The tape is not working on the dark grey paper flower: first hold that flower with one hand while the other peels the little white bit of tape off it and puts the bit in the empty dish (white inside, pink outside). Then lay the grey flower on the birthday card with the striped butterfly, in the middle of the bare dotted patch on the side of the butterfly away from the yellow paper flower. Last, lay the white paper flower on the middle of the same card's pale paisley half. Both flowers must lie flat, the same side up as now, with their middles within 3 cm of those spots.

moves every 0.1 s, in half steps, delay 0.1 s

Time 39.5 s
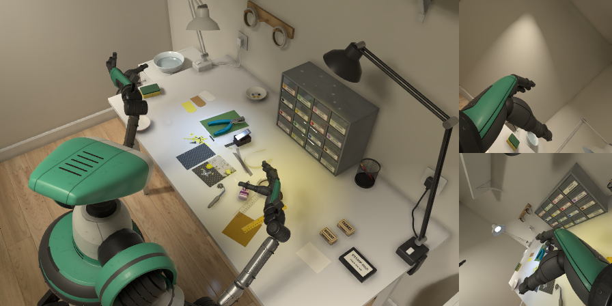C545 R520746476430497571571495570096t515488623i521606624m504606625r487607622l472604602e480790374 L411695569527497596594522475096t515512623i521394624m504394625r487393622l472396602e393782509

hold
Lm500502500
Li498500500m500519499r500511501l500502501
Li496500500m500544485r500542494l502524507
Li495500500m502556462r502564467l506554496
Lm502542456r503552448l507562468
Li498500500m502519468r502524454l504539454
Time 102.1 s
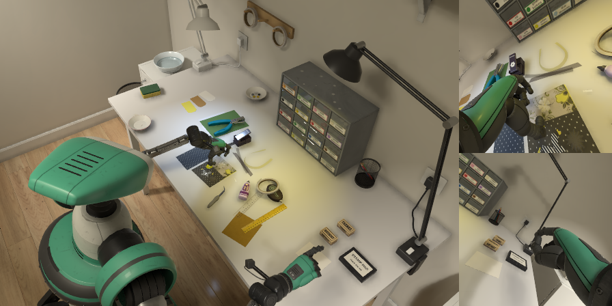C545 R561776407556574536562433541000t532578594i529610622m505540564r490537559l478537554e462778321 L492807551507599492429500430034t515487610i515420610m506457574r490460566l479461560e390778514

hold
L497474499503500497500t500505507i500494509
L496448500507500491500t500508513i500490515
L491426495516500481500t498509513
L487422490525500471500t500505508
L481420484529500465500t502501502e433504499
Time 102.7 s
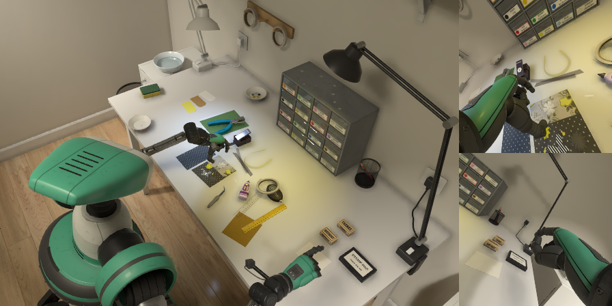C545 R561776407556574536562433541000t532578594i529610622m505540564r490537559l478537554e462778321 L491796550516599500429512430048t514496623i515409625m506457574r490460566l479461560e384778515

L477422481528500463500t501501501
L473428476528500463500
L470436473528500463500
L472452477523500472500
L478470483515500479500
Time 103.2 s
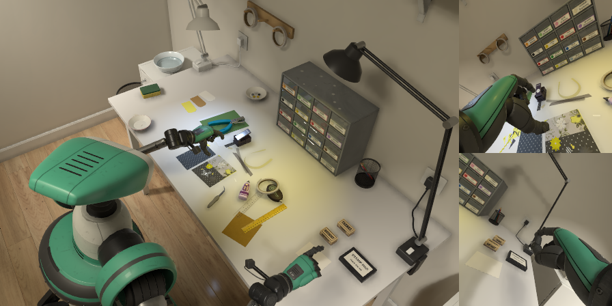C545 R561776407556574536562433541000t532578594i529610622m505540564r490537559l478537554e462779321 L485778546546586524439550438049t515497625i515409625m506457574r490460566l479461560e367780511

L488486492508500488500
hold
L500500500
hold
L500500500
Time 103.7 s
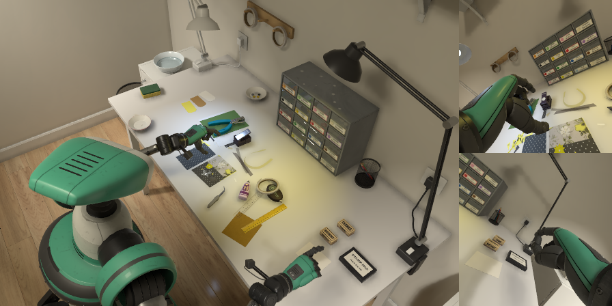C545 R561776407556574536562433541000t532578594i529610622m505540564r490537559l478537554e462779320 L483775544552581528443557441049t515497625i515409625m506457574r490460566l479461560e365781509

hold
hold
hold
hold
hold
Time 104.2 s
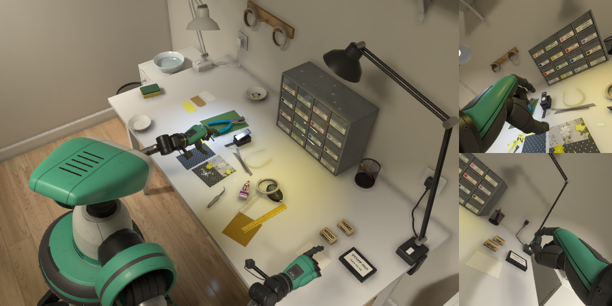C545 R561776407556574536562433541000t532578594i529610622m505540564r490537559l478537554e462779321 L483775544552581528443557441049t515497625i515409625m506457574r490460566l479461560e365781509

hold
hold
hold
hold
hold
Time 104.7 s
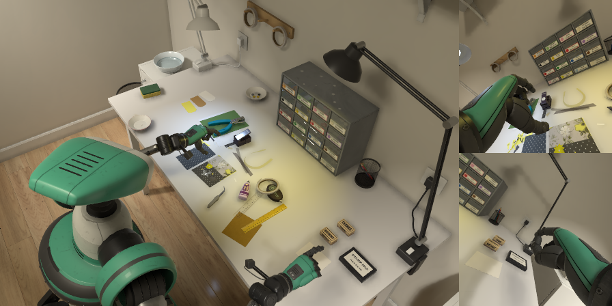C545 R561776407556574536562433541000t532578594i529610622m505540564r490537559l478537554e462779321 L483775544552581528443557441049t515497625i515409625m506457574r490460566l479461560e365781509

done
